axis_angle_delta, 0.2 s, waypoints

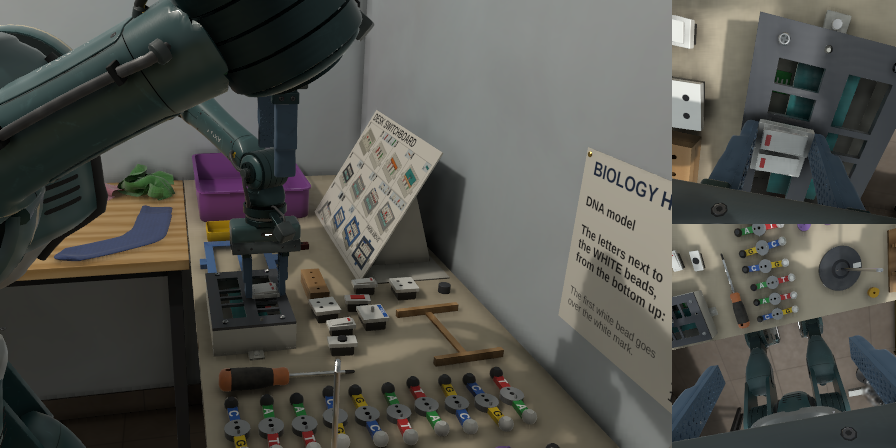R 349 -51 389, 0 0 -100, 0 -100 0, 110. L 380 260 69, 0 0 -100, -100 0 0, 45. Base. Camera 244 -726 562, 24 91 -35, 97 -24 4

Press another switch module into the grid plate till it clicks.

right position: 0.0 0.0 0.1
left position: 0.0 0.0 -1.0; rotation: 0.89 -0.44 0.12 0.4; gripper: 3.3
base: 0.1 0.0 0.0
